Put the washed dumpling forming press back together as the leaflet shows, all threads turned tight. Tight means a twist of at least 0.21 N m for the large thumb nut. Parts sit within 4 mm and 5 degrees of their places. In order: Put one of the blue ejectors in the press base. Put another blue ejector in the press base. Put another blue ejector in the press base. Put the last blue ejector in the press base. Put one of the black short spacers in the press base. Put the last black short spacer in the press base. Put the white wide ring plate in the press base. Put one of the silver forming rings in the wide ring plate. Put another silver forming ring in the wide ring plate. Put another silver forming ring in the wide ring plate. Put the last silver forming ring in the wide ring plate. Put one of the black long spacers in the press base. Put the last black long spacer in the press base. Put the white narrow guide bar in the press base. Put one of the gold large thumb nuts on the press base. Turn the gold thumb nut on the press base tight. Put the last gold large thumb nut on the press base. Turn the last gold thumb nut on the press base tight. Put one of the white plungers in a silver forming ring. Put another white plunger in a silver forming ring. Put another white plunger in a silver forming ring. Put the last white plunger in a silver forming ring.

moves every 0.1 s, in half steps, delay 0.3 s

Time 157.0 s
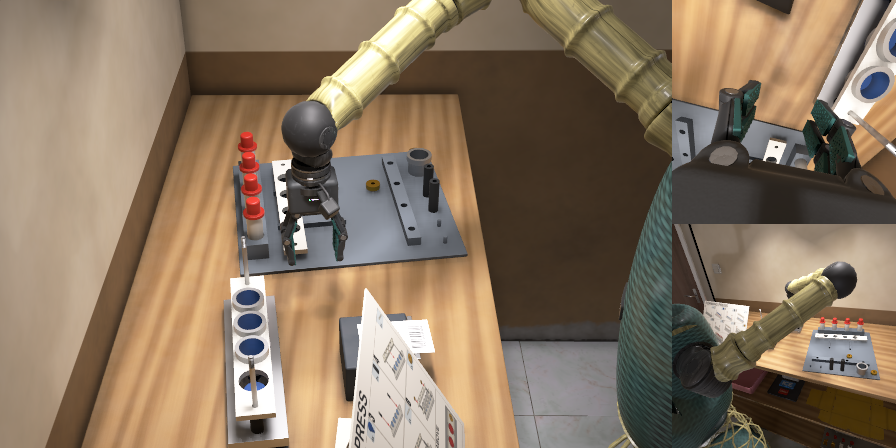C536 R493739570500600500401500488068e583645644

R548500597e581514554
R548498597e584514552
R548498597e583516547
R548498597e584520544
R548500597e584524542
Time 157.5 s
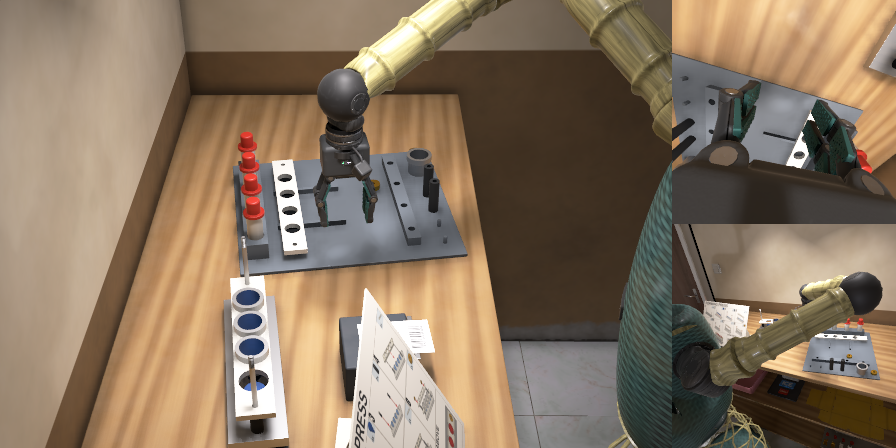C536 R506739597500600500401500488068e606649660

R548500597e586524538
R548498597e584524532
R548498597503498500500e582528528
R547498595e579530525
R548498597e578528521
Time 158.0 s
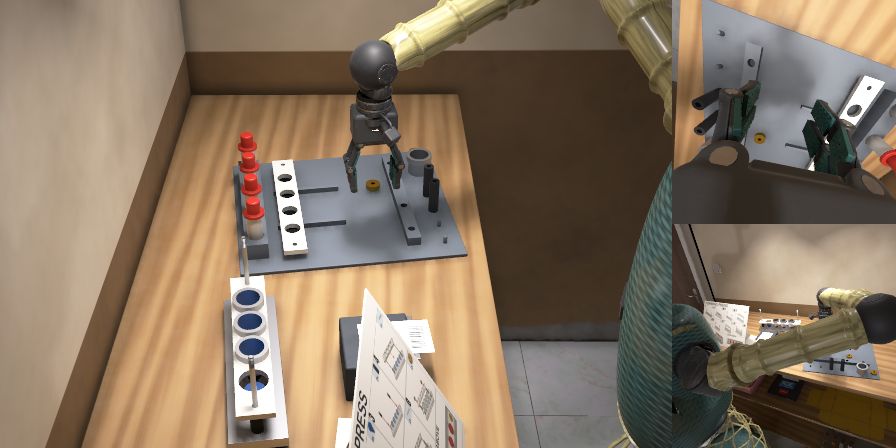C536 R522739626500600499401500488068e629656671

R548500599e577534519
R546498598
R548498597
R546500591
R537510575
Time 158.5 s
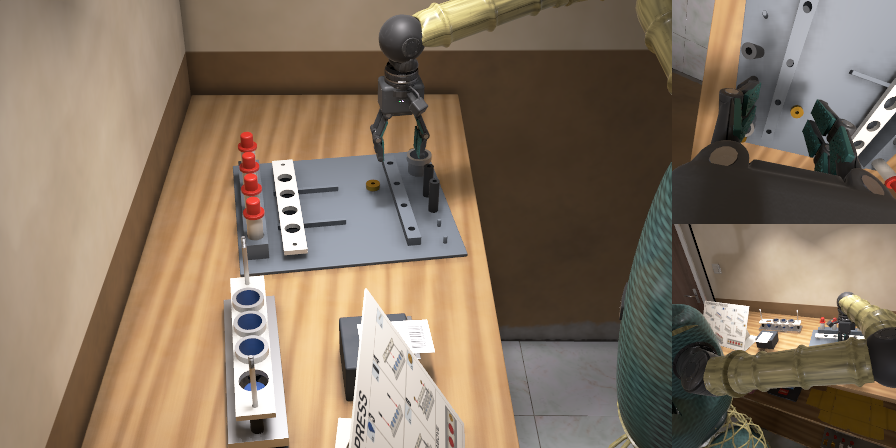C536 R535739653500600500401500487068e651665677

R527524555e532530506
R513526530
R504520509500500500500
R500510500
R499506498
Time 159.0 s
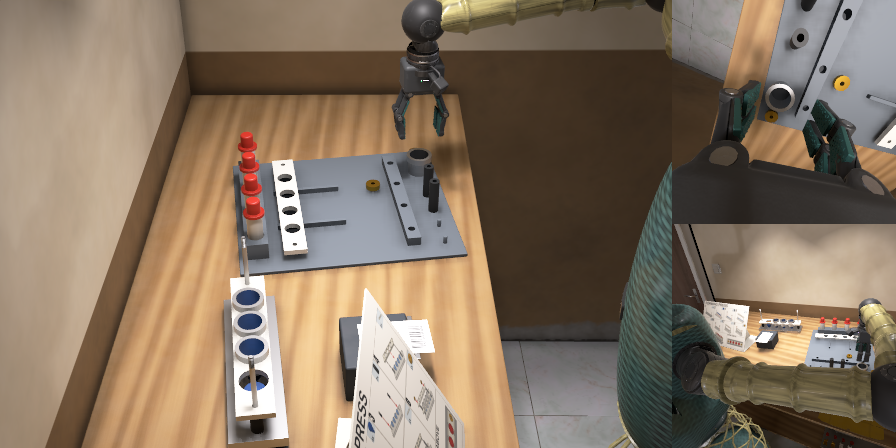C536 R544743670500600500401500487068e663673679

hold
hold
hold
R500498497
hold
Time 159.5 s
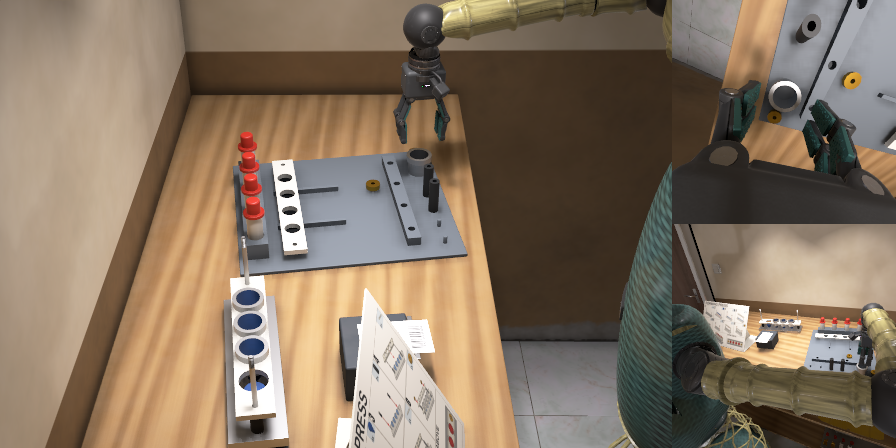C536 R544746671500600500401500487068e663673679

hold
hold
R499498496
hold
hold
hold
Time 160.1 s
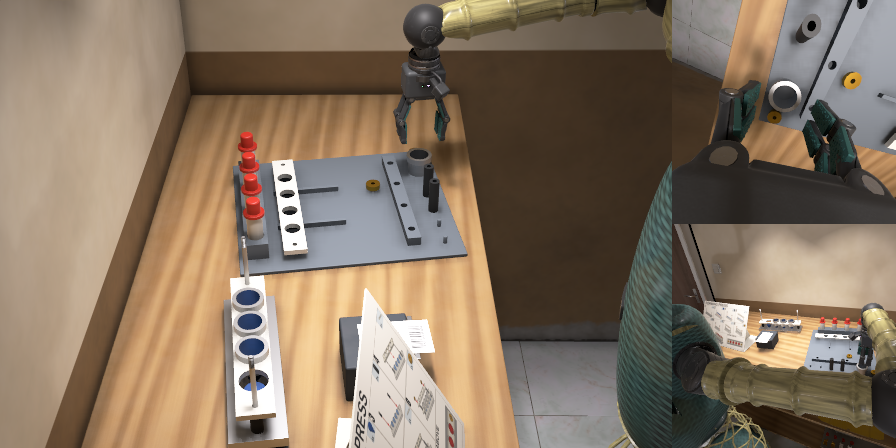C536 R544746671500600500401500487068e663673679

R499526498502500499497
R498550497
R498554497
R500542497
R500526497
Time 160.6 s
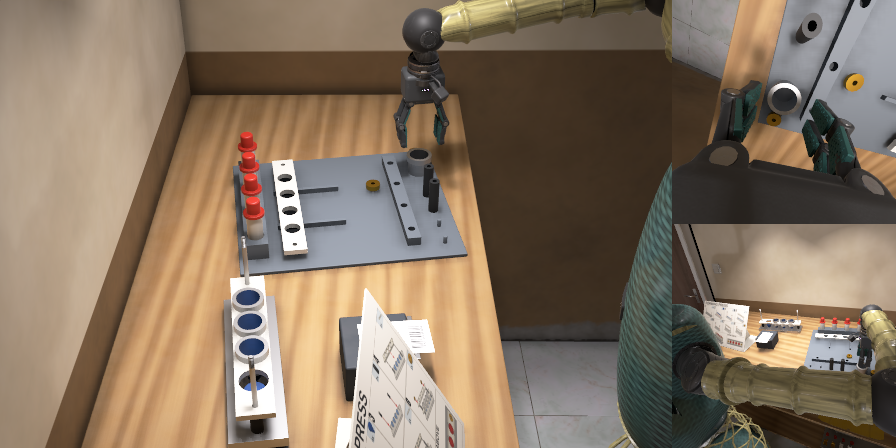C536 R544752670501600500401501487065e661673679

R500512497
hold
hold
R499498498500500500460
R499500498500500500460
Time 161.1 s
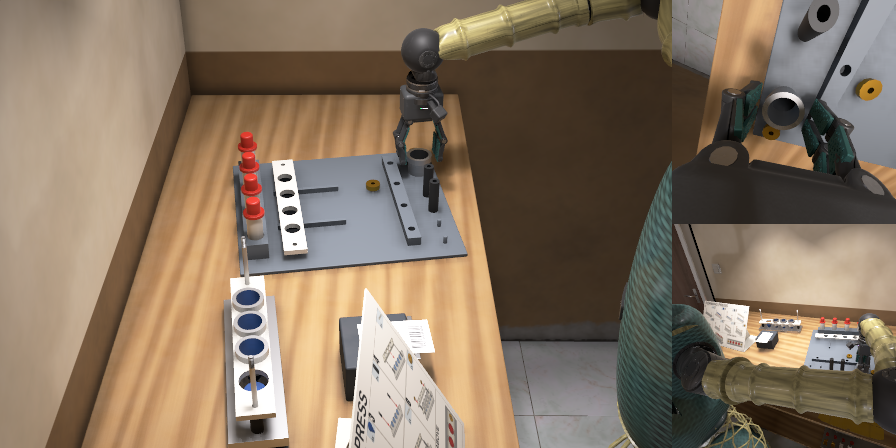C536 R544758670500600500401501487065e660674679

R499500498500500500460
R500500500500500500490
R500500500500500500490
R500500497500500500490
hold
hold
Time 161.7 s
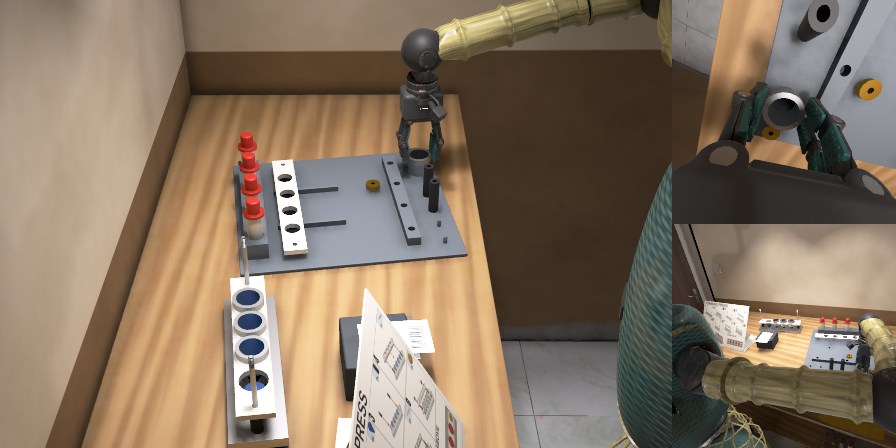C536 R544758670501600500401501487051e660674679

hold
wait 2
R500472500e506504501
R499442498e512492499
R497416490e508482497
R491402474
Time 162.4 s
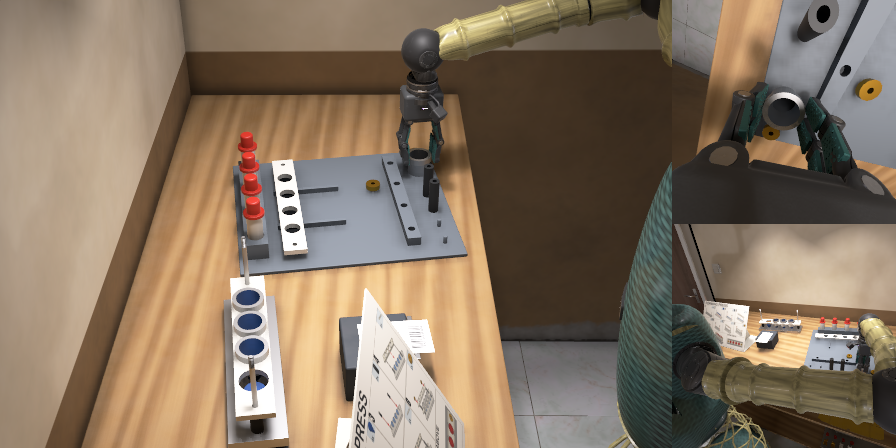C536 R544754670500600500401500487051e661675679

R481408454
R471426435
R462452416
R456474405500500500500e440460487
R455490401e435468487
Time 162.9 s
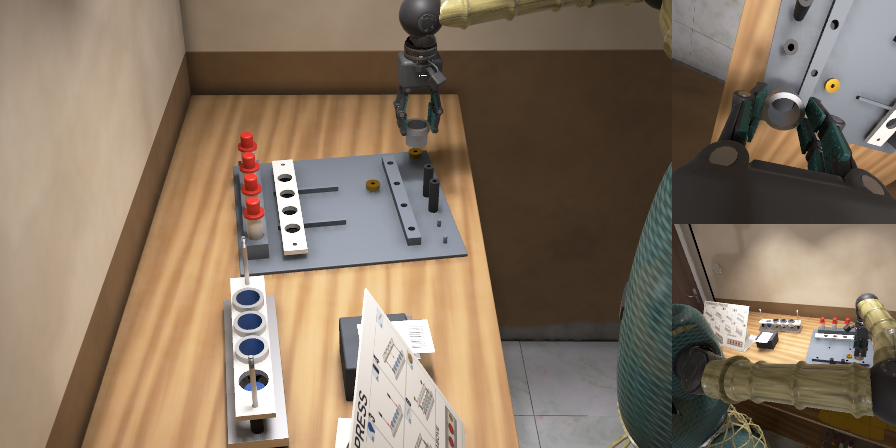C536 R539732659500600500401500487051e658666677

R455498401e431470485
R457500400
R456500398
R456498398e425468474
R455498401e424474472
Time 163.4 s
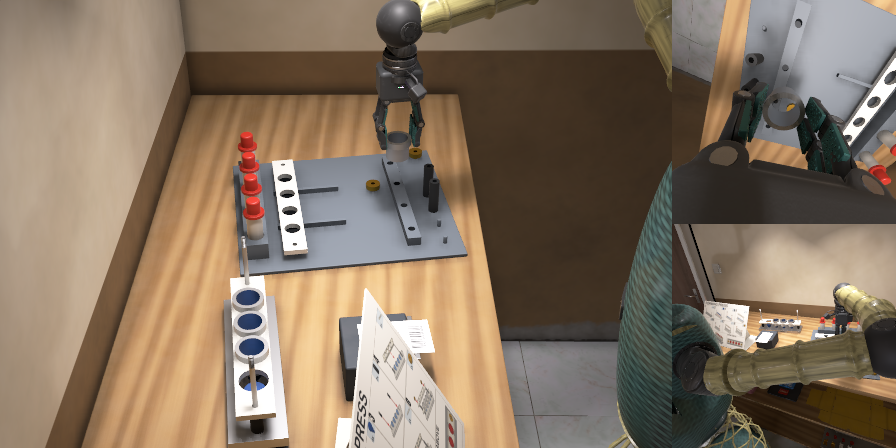C536 R528730635501600501401501487051e639656673

R455500401e420474468
R455500401498502501500e421476465
R457500400e420476460
R457500400e419478456
R455500401e420478450
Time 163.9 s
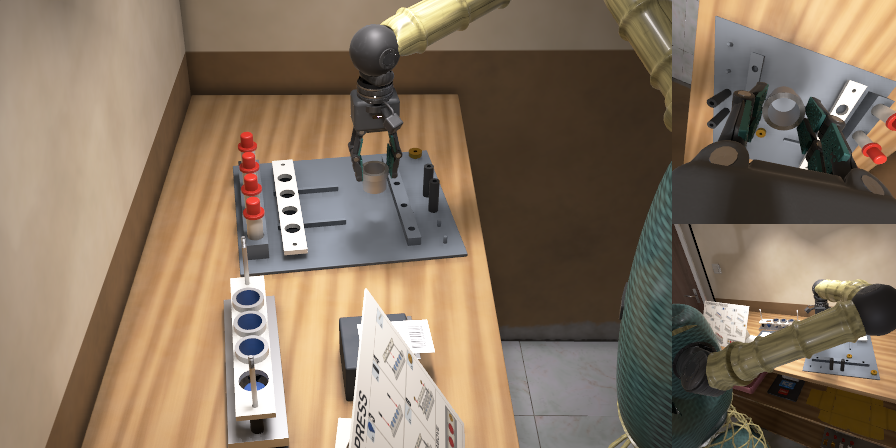C536 R515730608500600501401500488051e617647664

R455500401e420480448
R455500401e421484445
R455500401e422486444
R455500401e424488440
R454498402e427490437
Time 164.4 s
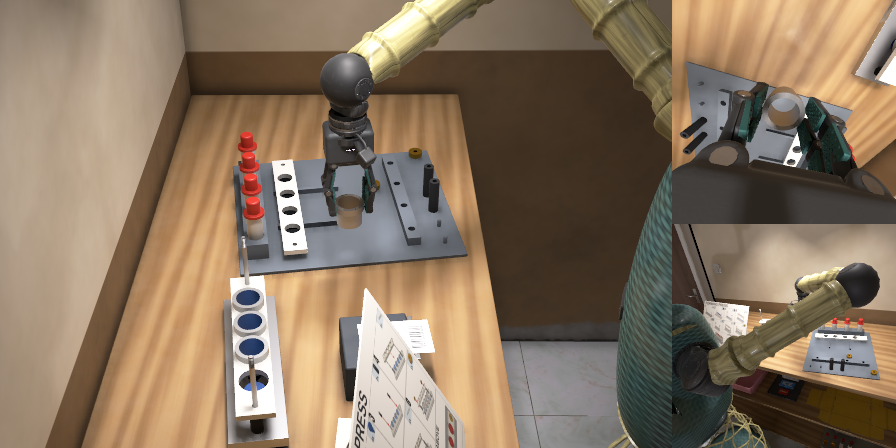C536 R502730579500600501401500488051e595641650

R455500401e428496434
R455500401e431496432
R455500401e433496428
R455500401e436498425
R456500403498502501500e440502425
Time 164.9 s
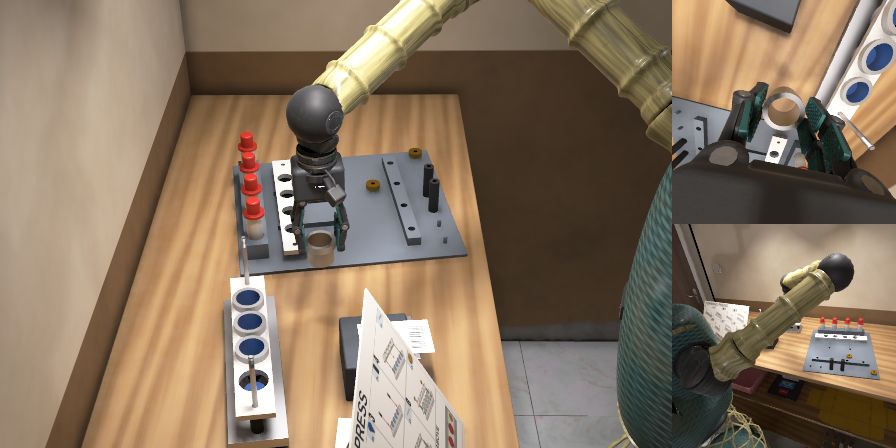C536 R489730552500600501401500488051e574639632

R457498400e441506422
R455498401e444506419
R455500401e447508417
R456500403e450512415
R457502407e456514418
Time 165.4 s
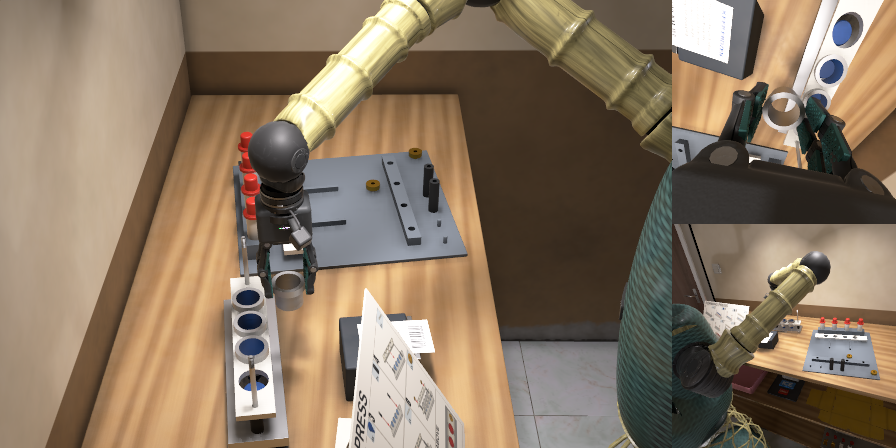C536 R476729525500600500401500489051e557639610

R466512425e462518433
R476524445e471520452
R487526472
R494520492
R500512500
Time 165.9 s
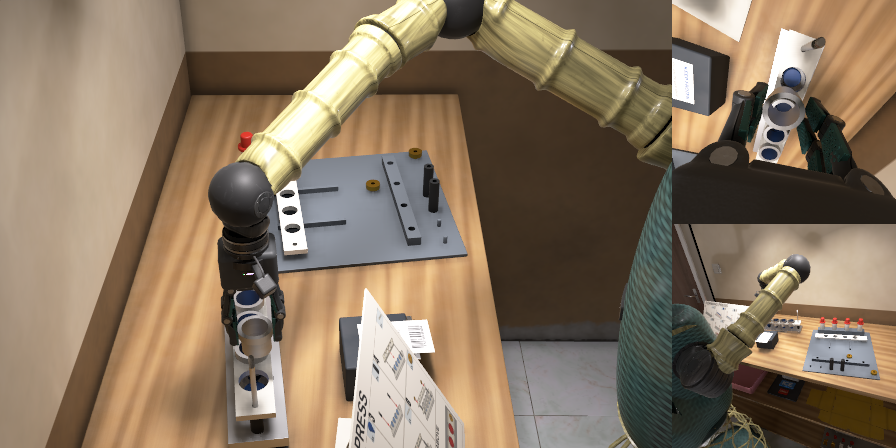C536 R467733505500600500401500489051e545644590

R501506502
hold
hold
hold
hold
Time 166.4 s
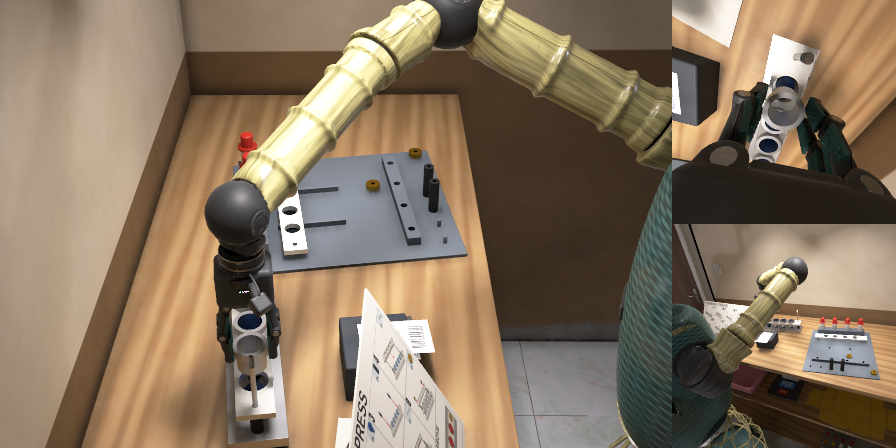C536 R467736504500600500401500489051e544645589

hold
R501500502
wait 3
R502512489
R502524479
R502526483e489516488
R501520494
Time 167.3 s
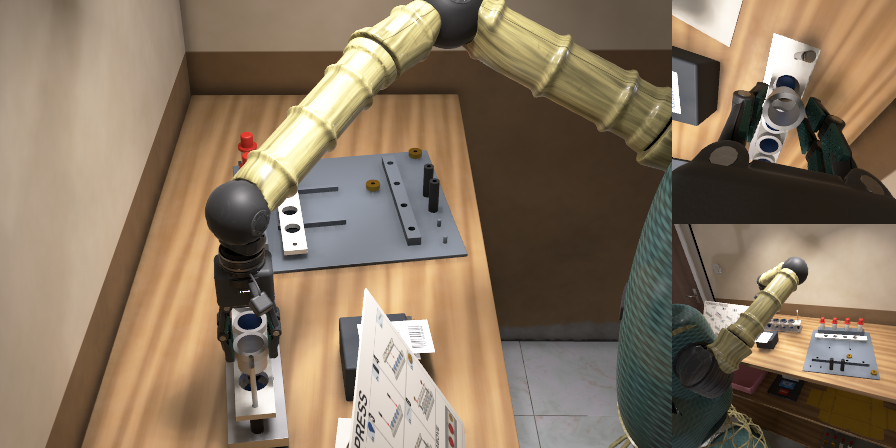C536 R467736505500600500401500489051e544645589

R503518500
R500514500
hold
hold
hold
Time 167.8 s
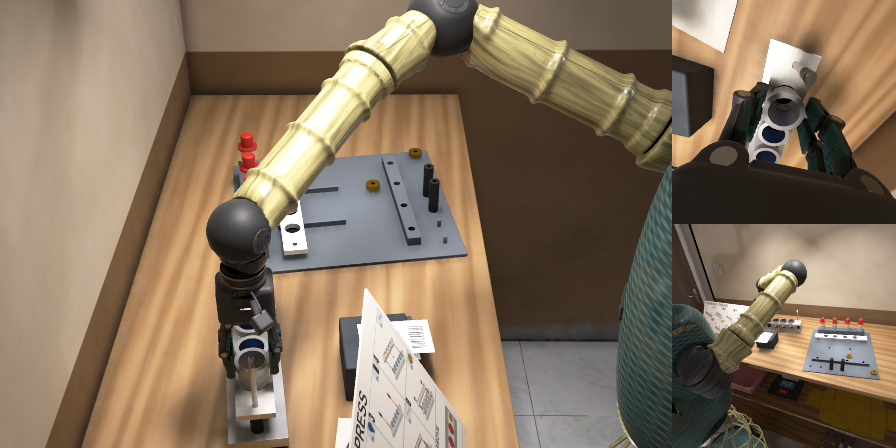C536 R467743502500600500401500489051e542648587

hold
R502500499
R502506499
R500516500
R500522500
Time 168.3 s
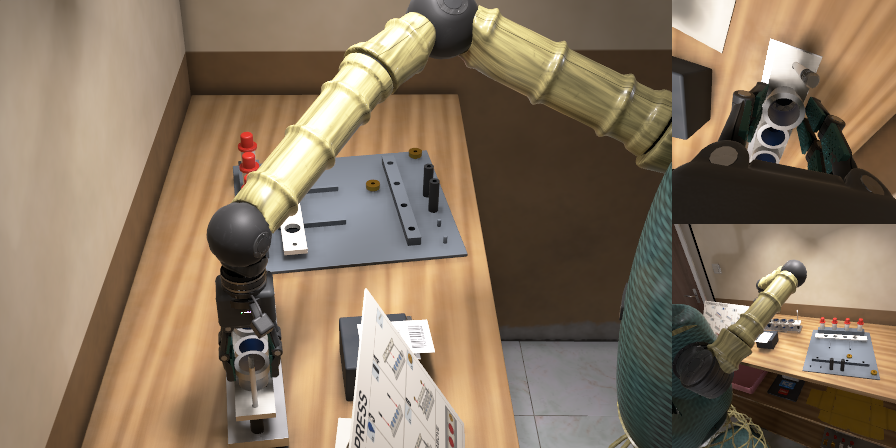C536 R467743502500600500401500489051e542648587

R500520500e494514502
R500518500
R500516500
R500510500
hold
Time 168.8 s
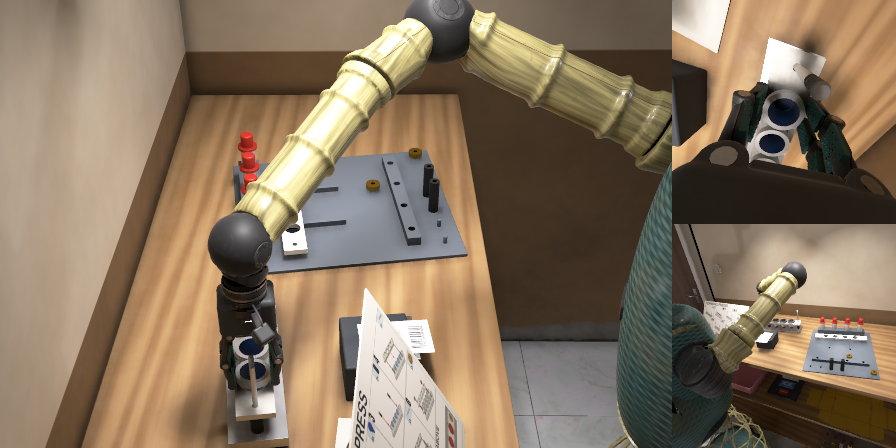C536 R467748502500600500401500489051e541651587

hold
R500506500500500500510
hold
R500504500
hold
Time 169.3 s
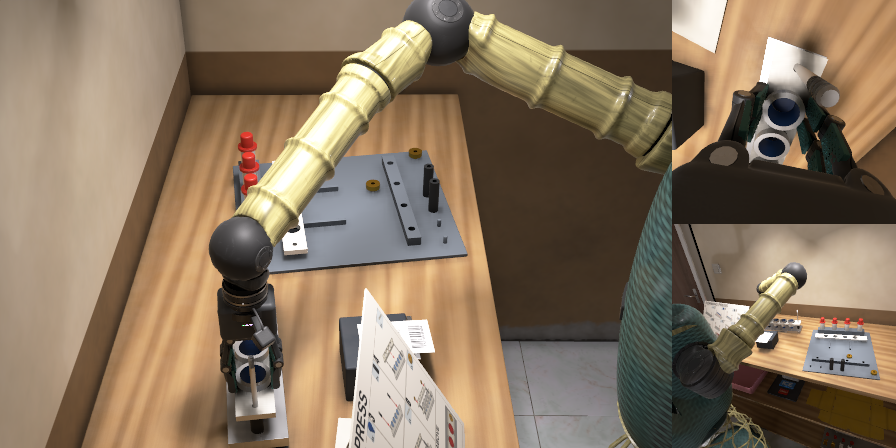C536 R467749502499600500401499489058e541651587

R500482500
R500458500e507484502
R512448519500500500473e518472521
R532460549e531470551
R545474576e541472574
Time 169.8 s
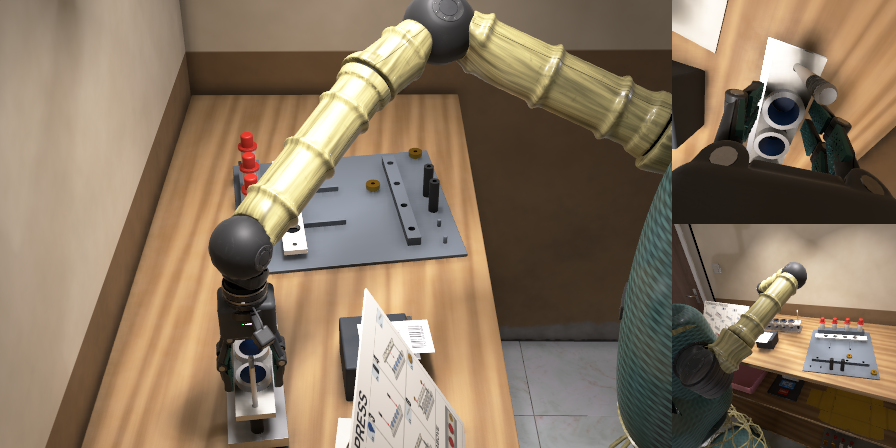C536 R467745502499600500401499489061e542650587

R552486589e547476585
R554494592e550480585
R556498591e553484583
R556498593e556488581
R556498593e559492581
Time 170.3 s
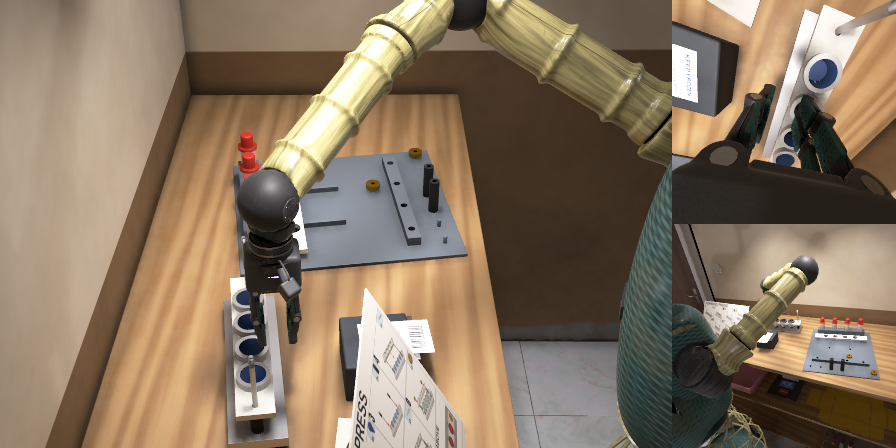C536 R480739523499600500401499489034e553642606

R554496592e562492579
R556498591e565494576
R554498592502498499500e568498574
R554496592e571500571
R554496592e575502569
